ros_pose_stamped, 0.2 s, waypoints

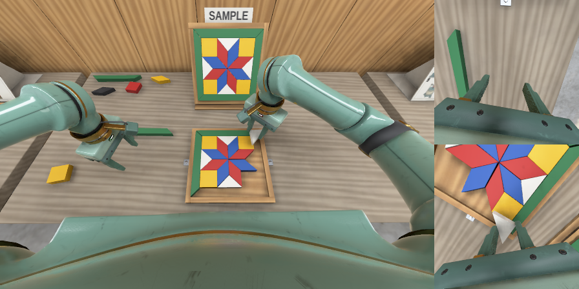R 413 -139 73, 0 1 -100, 68 73 0, 37. L 330 269 83, 0 -1 -100, -98 21 0, 72. Base. Camera 140 -1 484, 48 -1 -88, -2 -100 0
right_pose: {position: {x: 0.4130, y: -0.1390, z: 0.0735}, orientation: {x: -0.368, y: -0.930, z: -0.004, w: 0.004}}
right_gripper: {position: 0.0368}
left_pose: {position: {x: 0.3305, y: 0.2691, z: 0.0833}, orientation: {x: 0.627, y: -0.779, z: 0.001, w: 0.003}}
left_gripper: {position: 0.0722}
base: {forward: 0.0000, left: 0.0000, turn_left: 0.000}

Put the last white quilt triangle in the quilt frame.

right_pose: {position: {x: 0.3931, y: -0.1383, z: 0.0718}, orientation: {x: -0.288, y: -0.958, z: -0.002, w: 0.003}}
right_gripper: {position: 0.0004}
left_pose: {position: {x: 0.3254, y: 0.3277, z: 0.0786}, orientation: {x: 0.663, y: -0.749, z: -0.003, w: 0.000}}
base: {forward: 0.0001, left: -0.0001, turn_left: 0.000}
